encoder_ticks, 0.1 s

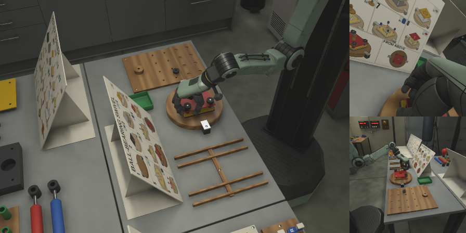R joints 14 9 106 -26 -88 41, 571 -196 74, 0 0 -100, 50 -87 0, 31, tips 20 31 149, 31 81 150, 8 82 150, -13 49 80. Torso joints 710. Base. Camera 1275 382 1071, -49 -45 -75, -67 75 -2
2203,2145,3256,1753,1051,2516,31,20,31,149,31,81,150,8,82,150,-13,49,80,710,0,0,2048

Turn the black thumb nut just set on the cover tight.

2231,2096,3318,1768,1051,2490,31,19,31,149,31,81,150,8,81,150,-13,49,80,710,0,0,2048
